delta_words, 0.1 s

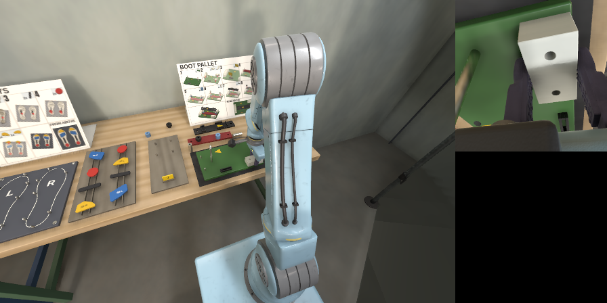R 106 555 496, -1 100 -1, 33 -1 -95, 33. Camera 1447, 0 73 69, 100 0 0

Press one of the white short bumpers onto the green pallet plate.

R up 3 tipaway 0 close 32
